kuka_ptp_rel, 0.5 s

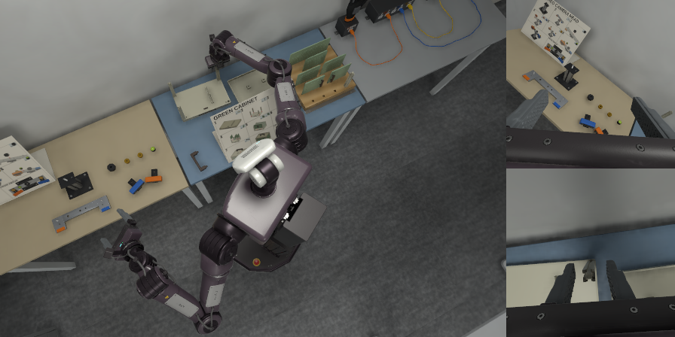R joints 68 52 -70 54 -66 -22 -63, 625 -496 954, 28 -19 -94, -55 -83 0, 40. L joints -26 45 69 143 -75 -10 -67, 427 372 1245, 90 -13 -42, 2 -94 33, 110. Torso joints 827. Base. Camera -29 216 2406, 14 -24 -96, -84 -55 2

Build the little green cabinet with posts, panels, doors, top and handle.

R: PTP_REL {A1 -1.47, A2 16.54, A3 3.46, A4 14.56, A5 -4.51, A6 3.99, A7 -0.11}
L: PTP_REL {A1 0.02, A2 0.12, A3 -0.16, A4 -0.11, A5 0.09, A6 -0.09, A7 -0.01}
